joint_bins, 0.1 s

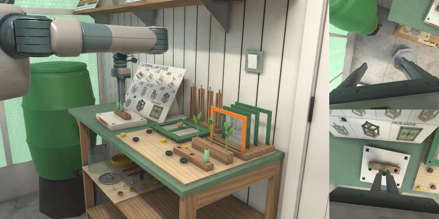R joints 88 25 -97 93 -93 82 -86, 628 -90 113, 0 0 -100, -43 -90 0, 15. L joints 110 78 -83 128 -69 108 -127, 397 420 339, 0 0 -100, 0 -100 0, 128. Torso joints 782. Base. Camera -484 -1012 456, 83 50 -26, 52 -86 0

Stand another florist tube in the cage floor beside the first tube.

127 128 128 128 127 127 128 0 128 128 128 128 128 128 128 255 128 128 128 128
